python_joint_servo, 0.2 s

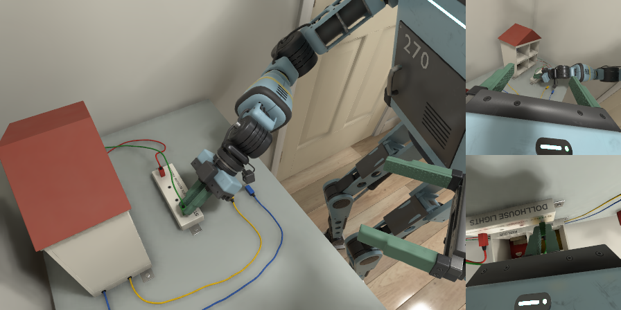R joints 69 1 -70 69 8 -49 50, 623 97 48, 73 34 -60, -42 91 1, 11. L joints 7 37 39 143 -89 64 -19, 377 298 334, 74 -65 -19, -66 -75 -2, 110. Torso joints 463. Base. Camera 599 469 651, -13 -64 -76, -98 17 2
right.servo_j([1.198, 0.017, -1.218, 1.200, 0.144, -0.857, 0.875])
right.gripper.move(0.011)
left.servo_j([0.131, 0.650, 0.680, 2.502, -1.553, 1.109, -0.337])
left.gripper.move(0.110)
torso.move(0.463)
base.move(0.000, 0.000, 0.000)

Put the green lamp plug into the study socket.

right.servo_j([1.196, 0.009, -1.222, 1.170, 0.157, -0.848, 0.867])
right.gripper.move(0.000)
left.servo_j([0.136, 0.654, 0.679, 2.499, -1.552, 1.108, -0.335])
